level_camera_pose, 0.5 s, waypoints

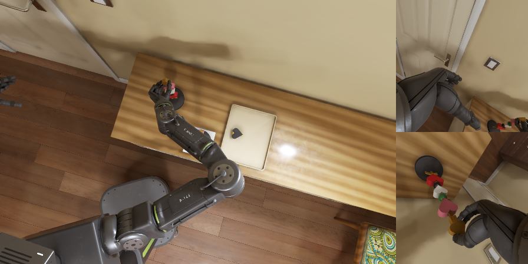R -115 1077 321, 28 24 93, -77 63 7, 26, tips 10 20 104, 20 58 105, 5 60 105, -9 36 47, -18 35 43. L -553 867 233, 81 53 24, 40 -20 -89, 81, tips 13 10 103, 18 -89 104, 3 -89 105, -11 -90 102, -24 -88 86. Base. Camera 1357, 1 99 12, 100 -1 0
R471769330528524593423563507026t500500500i500500500m500500500r500500500l500500500 L362717308581553524540480411081t500500500i500500500m500500500r500500500l500500500 B500500500

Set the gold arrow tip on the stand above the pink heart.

R471772330528524593423563506012t506524493i498491498m500489496r500499501
